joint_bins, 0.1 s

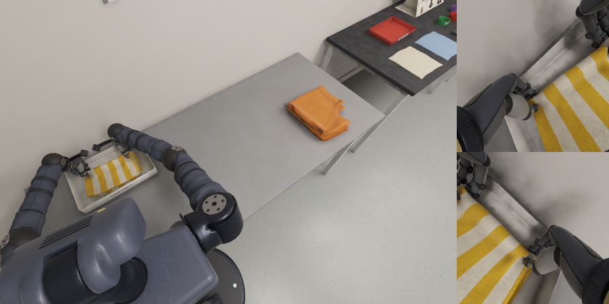R joints 64 3 -60 37 47 -63 22, 696 -62 836, -26 -1 -97, 95 15 -26, 3, tips 20 28 124, 22 47 125, 4 45 125, -12 47 121, -27 49 109. L joints 65 14 -68 45 56 -62 22, 695 129 837, -26 -1 -97, -96 14 26, 4, tips 12 -37 124, 22 -54 125, 4 -58 126, -13 -50 122, -28 -52 109. Torso joints 727. Base. Camera -73 -151 1817, 42 -30 -86, -57 -82 0

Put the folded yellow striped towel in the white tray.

128 127 128 125 128 129 127 0 128 128 128 128 128 128 128 128 128 128 128 128 128 128 128 128 128 128 127 128 128 127 0 128 128 128 128 128 128 128 128 128 128 128 128 128 128 128 128 128 128 128
